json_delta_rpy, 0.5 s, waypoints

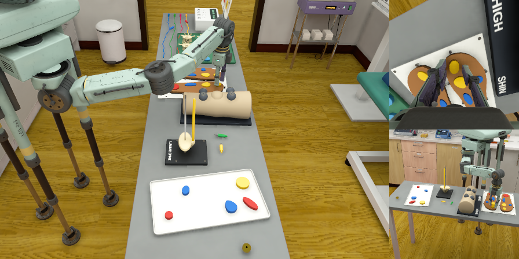R 552 574 52, 0 -1 -100, 24 -97 0, 35. Base. Camera 1092 -448 798, -40 62 -68, 83 56 3

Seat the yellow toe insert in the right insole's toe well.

{"arm": {"position": {"x": 0.0, "y": -0.1, "z": -9.3}, "rotation": {"roll": 0.0, "pitch": 0.0, "yaw": -0.5}}, "base": {"forward": 0.0, "left": -0.1, "turn_left": 0.0}}
